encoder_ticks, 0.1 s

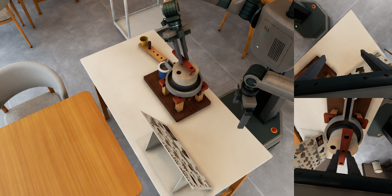R joints 109 49 -92 103 -57 74 -36, 579 -154 309, -1 52 -85, -100 -1 0, 25. L joints 120 44 -106 114 -69 86 34, 529 220 256, 0 0 -100, 54 84 0, 128. Torso joints 618. Base. Camera 1174 585 1258, -27 -53 -81, -87 49 -4
3286,2605,1003,3219,1401,2886,1633,25,3410,2551,838,3349,1260,3027,2432,128,618,0,0,2048

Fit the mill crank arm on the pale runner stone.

3279,2607,1002,3222,1396,2881,1631,0,3410,2551,838,3349,1260,3027,2432,128,618,0,0,2048
